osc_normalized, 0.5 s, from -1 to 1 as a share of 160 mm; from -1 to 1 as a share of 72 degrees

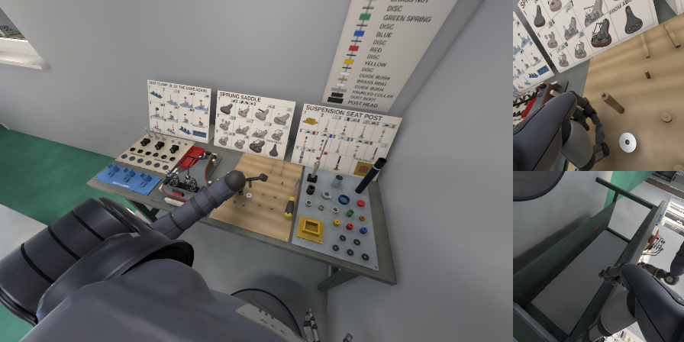R 229 -164 702, 95 -2 -30, -5 98 -22, 96, tips 15 -12 123, 21 106 124, 4 106 125, -13 107 122, -28 104 102. L 466 341 806, 1 0 -100, -75 -66 0, 4, tips 18 -32 107, 18 -59 108, 7 -44 65, -10 -41 58, -22 -41 53. Head 32 49. Camera 117 41 1448, 56 35 -75, 52 -85 0

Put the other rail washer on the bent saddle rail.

[0.000, 0.000, 0.000, 0.000, 0.000, 0.000, -1.00, 0.000, 0.000, 0.000, 0.000, 0.000, 0.000, 0.000, 0.000, 0.000, 0.000, 0.000, 0.000, 0.000, 0.000, 0.000, -0.250, 0.326, 0.422, 0.001, -0.002, -0.198, 1.00, 0.000, 0.000, 0.000, 0.000, 0.000, 0.000, 0.000, -0.006, -0.005, 0.002, -0.011, -0.005, 0.000, 0.000, 0.000, 0.000, 0.000]
